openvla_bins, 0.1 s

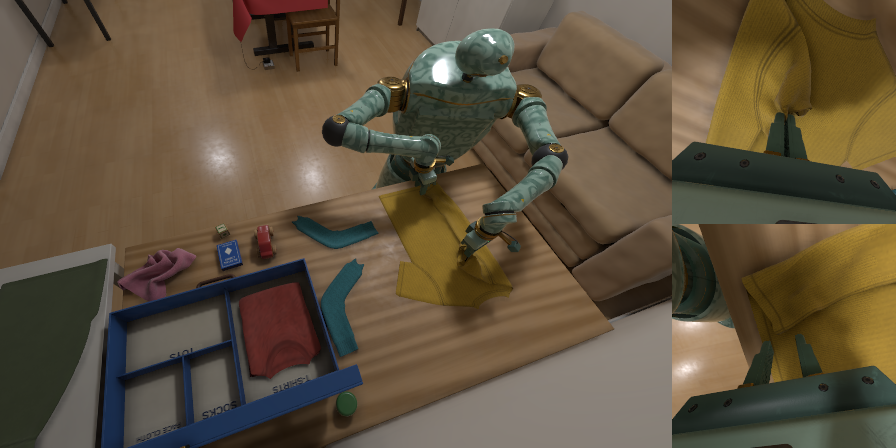R 316 -136 1139, 14 49 86, 30 80 -51, 32. L 434 92 987, -2 58 82, -84 44 -33, 3. Base. Camera 1677, 4 -54 -84

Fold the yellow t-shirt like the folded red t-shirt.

125 127 121 128 128 128 79 124 129 127 124 126 123 2 128 128 128
